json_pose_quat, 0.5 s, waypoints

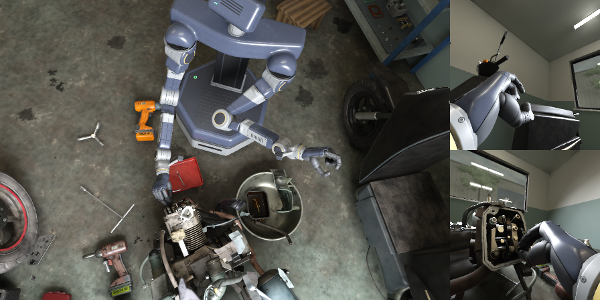R 641 -97 288, 70 57 -43, 63 -21 74, 4, tips 15 37 124, 24 57 125, 6 55 125, -10 41 59, -21 39 54. L 453 484 677, 66 75 4, 41 -31 -86, 12, tips 18 -28 106, 17 -66 108, 6 -43 74, -10 -40 66, -22 -39 60. Base. Camera 881 62 1641, -38 1 -92, -24 97 11
{"right": {"position": [0.641, -0.097, 0.288], "rotation": [0.075, 0.571, 0.625, 0.527], "gripper": 0.004, "thumb": [0.015, 0.037, 0.124], "index": [0.024, 0.057, 0.125], "middle": [0.006, 0.055, 0.125], "ring": [-0.010, 0.041, 0.059], "little": [-0.021, 0.039, 0.054]}, "left": {"position": [0.453, 0.484, 0.677], "rotation": [0.582, -0.691, 0.063, -0.424], "gripper": 0.012, "thumb": [0.018, -0.028, 0.106], "index": [0.017, -0.066, 0.108], "middle": [0.006, -0.043, 0.074], "ring": [-0.010, -0.040, 0.066], "little": [-0.022, -0.039, 0.060]}, "base": [0.000, 0.000, 0.000]}

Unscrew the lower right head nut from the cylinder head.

{"right": {"position": [0.642, -0.097, 0.288], "rotation": [0.285, 0.266, 0.804, 0.449], "gripper": 0.000, "thumb": [0.016, 0.054, 0.117], "index": [0.022, 0.050, 0.122], "middle": [0.006, 0.049, 0.122], "ring": [-0.010, 0.042, 0.056], "little": [-0.021, 0.040, 0.052]}, "left": {"gripper": 0.013, "thumb": [0.018, -0.027, 0.106], "index": [0.017, -0.067, 0.108], "middle": [0.006, -0.044, 0.073]}}
